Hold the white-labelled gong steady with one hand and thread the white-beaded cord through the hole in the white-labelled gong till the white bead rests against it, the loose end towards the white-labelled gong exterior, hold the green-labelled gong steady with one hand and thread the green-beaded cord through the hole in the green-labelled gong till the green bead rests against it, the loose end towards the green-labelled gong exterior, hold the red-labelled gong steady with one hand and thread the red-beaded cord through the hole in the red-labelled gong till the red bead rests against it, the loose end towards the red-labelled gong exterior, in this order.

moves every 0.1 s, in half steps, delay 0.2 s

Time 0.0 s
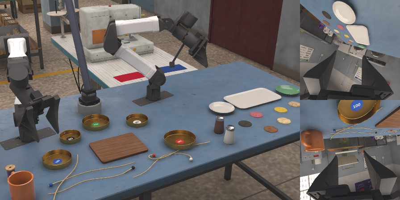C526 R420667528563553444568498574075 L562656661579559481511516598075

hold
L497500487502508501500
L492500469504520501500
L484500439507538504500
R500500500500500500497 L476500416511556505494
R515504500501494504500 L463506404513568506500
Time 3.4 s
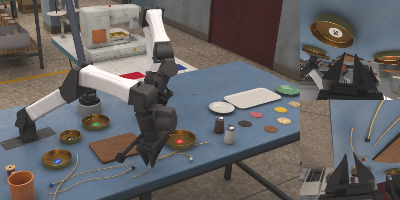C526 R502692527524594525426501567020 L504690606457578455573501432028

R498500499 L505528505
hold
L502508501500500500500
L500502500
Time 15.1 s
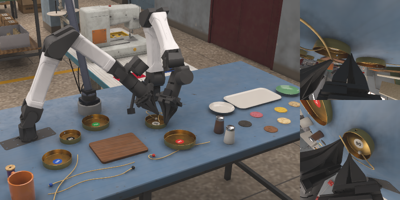C526 R510686612573568508433568531000 L517695600465577447584501446002

hold
hold
hold
hold
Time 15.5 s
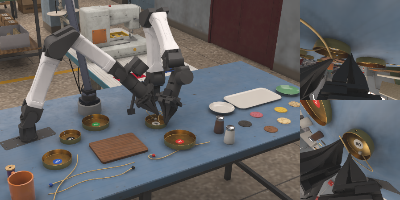C526 R511686612573568508433568531000 L517695600465577447584501446002

hold
hold
hold
hold
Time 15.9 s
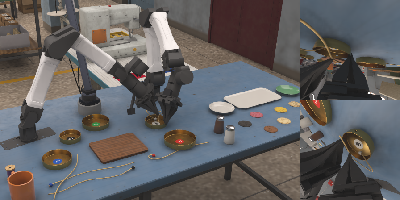C526 R511686612573568508433568531000 L517695600465577447584501446002

hold
hold
hold
hold
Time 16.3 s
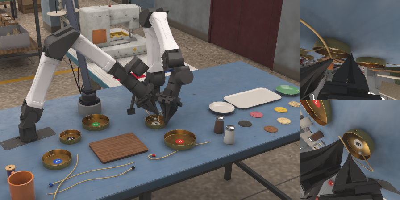C526 R511686612573568508433568531000 L517695600465577447584501446002

hold
hold
hold
hold
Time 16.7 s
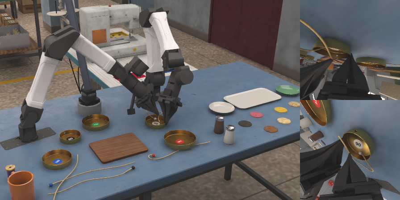C526 R511686612573568508433568531000 L517695600465577447584501446002

hold
hold
hold
hold
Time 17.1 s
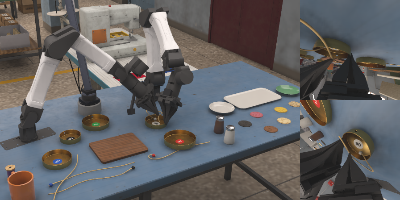C526 R510686612573568508433568531000 L517695600465577447584501446002

hold
hold
hold
hold
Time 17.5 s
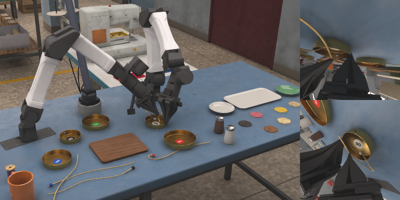C526 R510686612573568508433568531000 L517695600465577447584501446002

hold
R498500501
R490486506
R478464511
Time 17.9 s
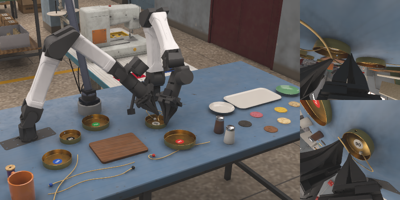C526 R510686612573568508433568531000 L517695600465577447584501446002

R468436518503500503500
R462414525507502506500
R463396527509506511500
R468388526512510516500
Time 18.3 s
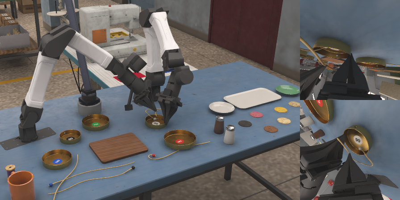C526 R507680614572569509432567531000 L517695600465577447584501446002

R470380527515512519500
R470374527517512519500
R472374525519512520500
R471382523517512519500
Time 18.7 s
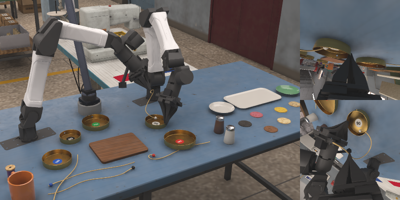C526 R501659619566574511429558540000 L517695600465577447584501446002

R474408518514508516500
R478440511509506513500
R486470506
R493488502
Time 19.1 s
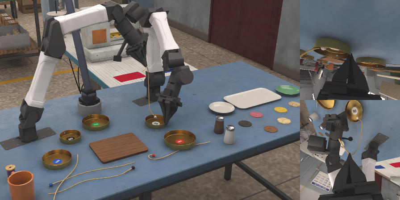C526 R497637624559579516426545551000 L517695600465577447584501446002

hold
R500498500502500501500
R500500500
hold
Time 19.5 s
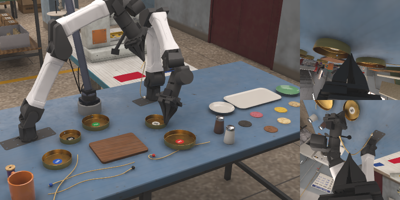C526 R495633624557581516426542552000 L517695600465577447584501446002

hold
hold
hold
hold
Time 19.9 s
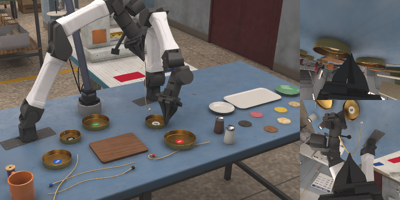C526 R495633624557581517426541552000 L517695600465577447584501446002

hold
hold
hold
hold
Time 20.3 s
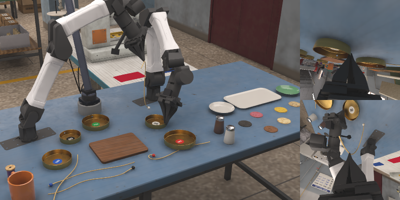C526 R495633624557581517426541552000 L517695600465577447584501446002

hold
hold
hold
hold
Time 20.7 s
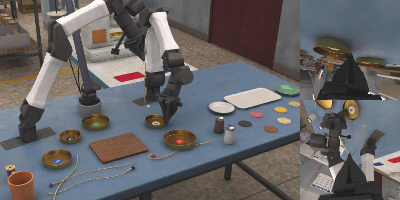C526 R495633624557581517426541552000 L517695600465577447584501446002

hold
hold
hold
hold
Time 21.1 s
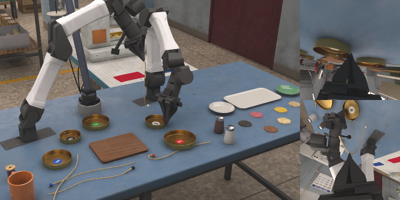C526 R495633624557581517426541552000 L517695600465577447584501446002

hold
hold
hold
hold
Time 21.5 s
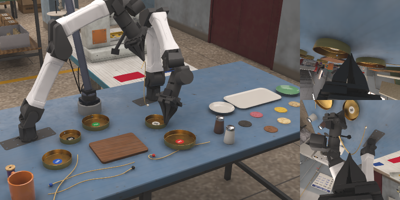C526 R495633624557581517426541552000 L517695600465577447584501446002

hold
hold
hold
hold
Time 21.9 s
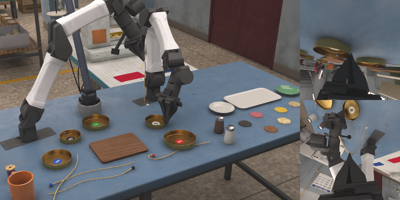C526 R495633624557581517426541552000 L517695600465577447584501446002

R497522495
R493544488
R487572480
R489590474499502498500
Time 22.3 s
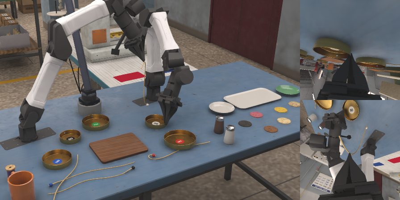C526 R495634624556581517426541553000 L517695600465577447584501446002

R502610478493504494500
R521618485489508489500
R540618491485512481500
R551614496481514478500
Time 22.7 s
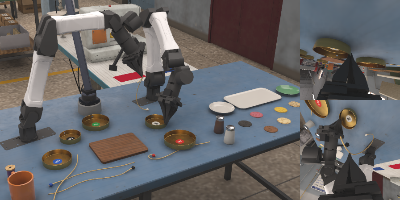C526 R494651620558580515427543553000 L517695600465577447584501446002

R551604498483514481500
R547594497485510485500
R536576489490506491500
R527558487
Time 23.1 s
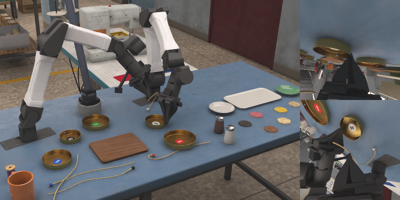C526 R502672619568573501438557554000 L517695600465577447584501446002

R518542486
R511530489
R506518493
hold
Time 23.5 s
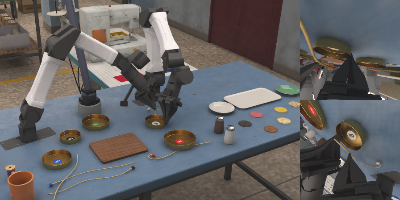C526 R508684617571570496441562553000 L517695600465577447584501446002

hold
hold
R502506499505512497500
R505510497510524494500
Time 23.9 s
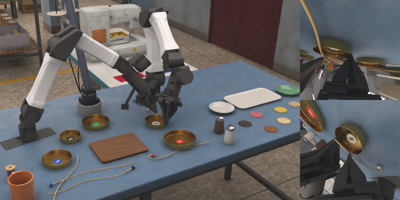C526 R509686616571570496442562553000 L517695600465577447584501446002

R508512494515540490500
R508514494518546488500
R505516495515538490500
R502516494510524494500
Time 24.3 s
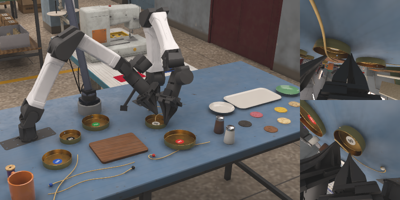C526 R509687616572569490451560563000 L517695600465577447584501446002

R499516496505512497500
R498512499
R499508498500502500500
hold
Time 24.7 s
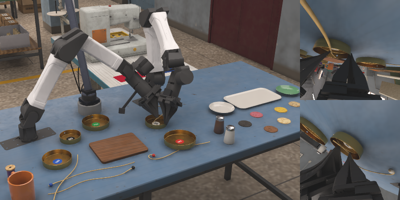C526 R510690615572566482467557575000 L517695600465577447584501446002

hold
R500502500
hold
R499500502509500496500
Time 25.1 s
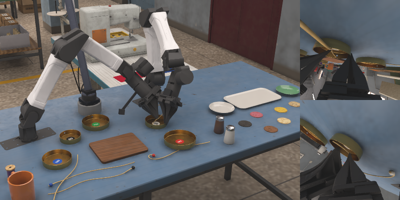C526 R510691614572566481468557576000 L517695600465577447584501446002

R499498502516498494500
R499500502516496494500
R501500498512498495500
hold
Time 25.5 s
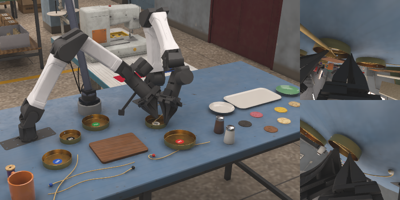C526 R509691614574566484468554578000 L517695600465577447584501446002

hold
hold
hold
R498498499
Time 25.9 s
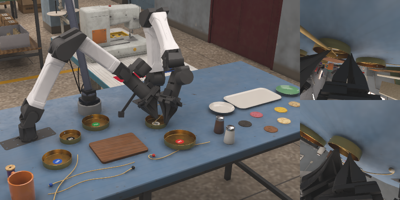C526 R510691614575565488469551580000 L517695600465577447584501446002

R497500497
R495502495
R496502493
R496500493
hold
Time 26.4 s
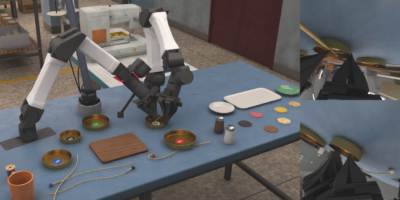C526 R509691613575565488469551580000 L517695600465577447584501446002

hold
hold
hold
R499500496
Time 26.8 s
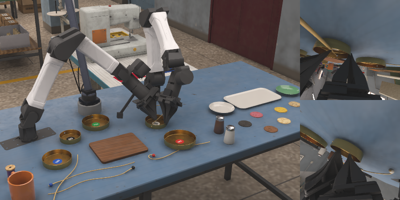C526 R508691612575565488469551580000 L517695600465577447584501446002

R497502489
R493502481
R491502474
R490502470
R490502468
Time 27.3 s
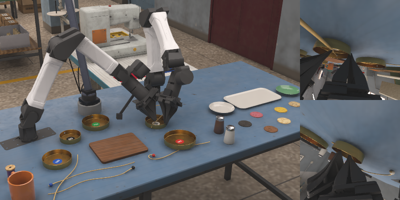C526 R508692611575565488469551580000 L517695600465577447584501446002

R492502475
R495504482
hold
R497502497
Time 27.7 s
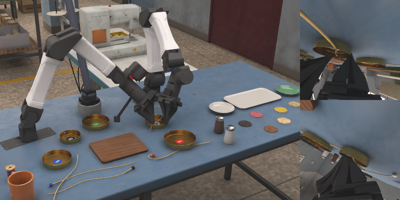C526 R506692605575565488469551580000 L517695600465577447584501446002

hold
hold
R498500499500500500512
R496498499
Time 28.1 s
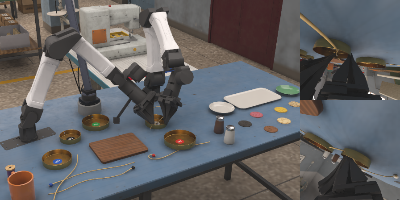C526 R506692604575565488469551580000 L517695600465577447584501446002

R491492502
R487484503501498502500
R482478497507490506500
R477476487515480513500
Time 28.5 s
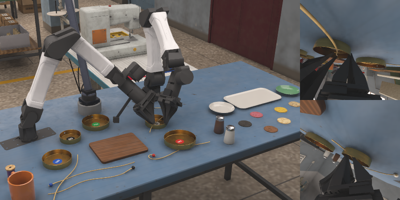C526 R505691604576564488470551580012 L517695600465577447584501446002

R472484467525464524500
R472496451535452531508
R479506450540444534500
R487512459542442535504
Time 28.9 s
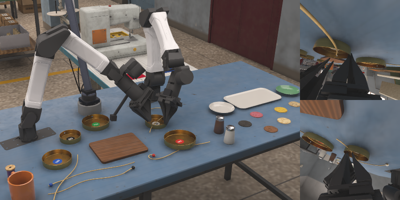C526 R501687600569572508452538579014 L517695600465577447584501446002

R496508470536452529500
R500508479529464523500
R501506488517480513500
hold
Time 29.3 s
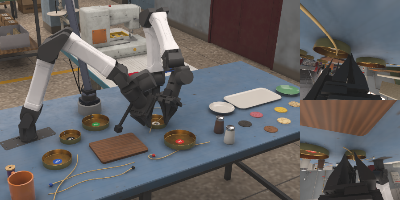C526 R499689593544576547422506563024 L517695600465577447584501446002

hold
hold
R507506504503496503500
R514510508507492506500
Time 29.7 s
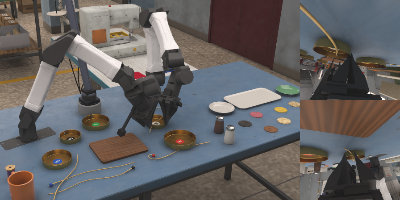C526 R499690592538575553419500558024 L517695600465577447584501446002

R518516511507488506500
R515520513507490504500
R510522509505494504500
R505518505503496503500
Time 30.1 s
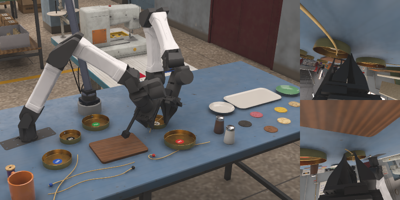C526 R502692593534574558416496554024 L517695600465577447584501446002

hold
hold
R500502500
R500502500500500500497
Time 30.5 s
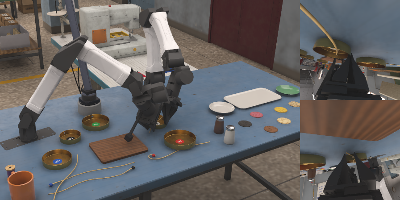C526 R503694594531574560415494552024 L517695600465577447584501446002

hold
R500502500500500500479
hold
hold
hold
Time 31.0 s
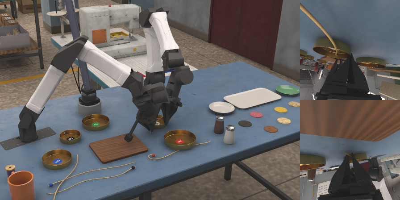C526 R503695594531574560415494552002 L517695600465577447584501446002

hold
hold
R495496495
R489492489
R483484481
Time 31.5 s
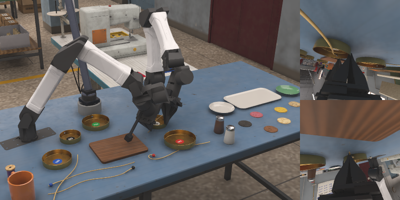C526 R503695594531574560415494552000 L517695600465577447584501446002

R474478474500502500500
R462472464500504500500
R452468457498508499500
R446464449496512501500
